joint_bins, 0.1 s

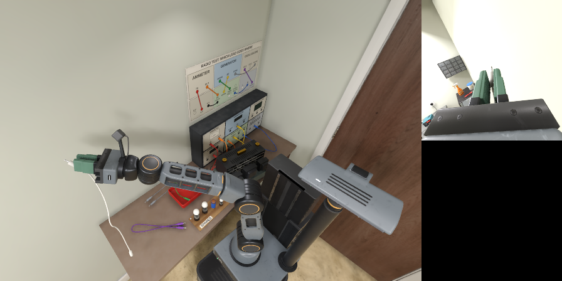R joints 40 2 72 86 8 107, 488 -332 598, 81 -52 26, -49 -85 -18, 11. Torso joints 365. Base. Camera 437 188 1039, -46 -57 -68, -79 62 1

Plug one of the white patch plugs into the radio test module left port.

137 130 118 118 145 134 0 128 128 128 128
